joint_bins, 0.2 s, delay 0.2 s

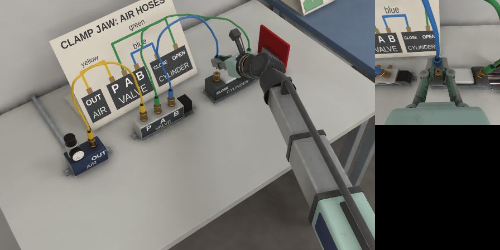R joints 54 88 143 149 40 -36 133, 670 -700 148, 77 -41 -48, -47 -88 0, 15. Torso joints 660. Base. Camera 275 304 1097, 30 -58 -76, -91 -42 -3

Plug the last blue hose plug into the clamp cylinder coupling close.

128 125 128 128 132 132 122 0 128 128 128 128
